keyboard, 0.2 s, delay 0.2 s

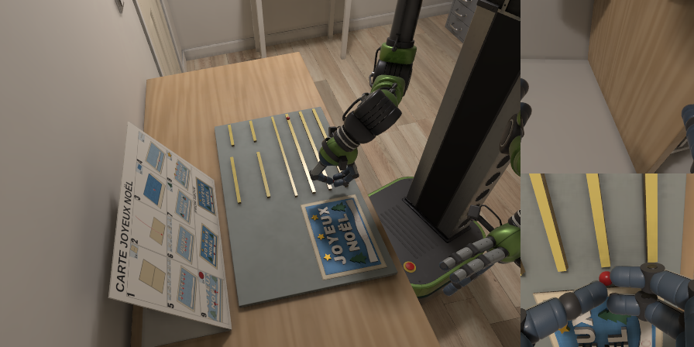R 121 729 577, -6 100 0, 99 6 14, 0, tips 0 -9 129, 12 11 132, -12 6 129. L 285 633 265, -85 34 -40, 31 94 15, 126, tips 0 75 145, 12 -74 147, -12 -74 147. Base. Camera 776, -7 76 65, 100 9 0

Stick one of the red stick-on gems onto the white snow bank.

R> d14 f3 s36
